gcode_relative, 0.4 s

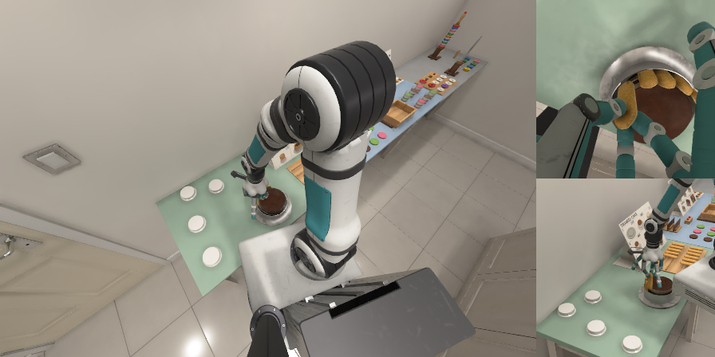R 376 99 165, 1 2 -100, -9 -100 -2, 10, tips 0 -13 147, 90 -29 145, 7 10 147, -8 11 146, -97 -31 142. Base. Camera 7 166 888, 51 -17 -84, -31 -95 0

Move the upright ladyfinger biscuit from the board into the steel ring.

G91 G1 X1.2 Y-4.0 Z-20.8 A0.0 B0.0 C-0.5 S0.0
